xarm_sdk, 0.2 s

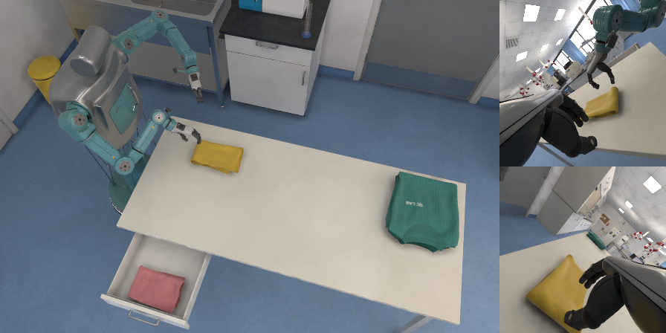R 471 1 933, 21 1 -98, 98 3 21, 56, tips 15 11 124, 21 82 125, 4 82 125. L 425 231 978, 21 -27 -94, -58 74 -34, 30, tips 15 -25 124, 21 -70 125, 4 -70 125. Base. Camera 1161 -1072 2678, -18 49 -85, 96 29 -3
right.set_servo_cartesian([470.5, 1.2, 932.5, 167.7, -0.2, 91.9])
right.set_gripper_position(494)
right.move_thumb(14.9, 11.2, 124.2)
right.move_index(21.1, 81.6, 124.8)
right.move_middle(4.2, 82.3, 125.2)
left.set_servo_cartesian([425.4, 231.0, 978.4, -160.0, 0.3, -142.0])
left.set_gripper_position(266)
left.move_thumb(15.3, -24.6, 123.9)
left.move_index(20.8, -69.6, 125.3)
left.move_middle(4.3, -69.7, 125.3)
base.move(0.0, 0.0, 0.0)

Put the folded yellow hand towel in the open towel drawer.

right.set_servo_cartesian([473.3, 4.4, 908.5, 167.7, -0.2, 92.0])
right.set_gripper_position(497)
right.move_thumb(14.9, 11.0, 124.2)
right.move_index(21.0, 81.8, 124.8)
right.move_middle(4.2, 82.7, 125.1)
left.set_servo_cartesian([425.6, 231.0, 978.3, -160.1, 0.2, -142.0])
left.set_gripper_position(265)
left.move_thumb(15.5, -24.7, 123.9)
left.move_index(20.8, -69.6, 125.2)
left.move_middle(4.4, -69.6, 124.5)
base.move(-0.2, 0.0, 0.0)
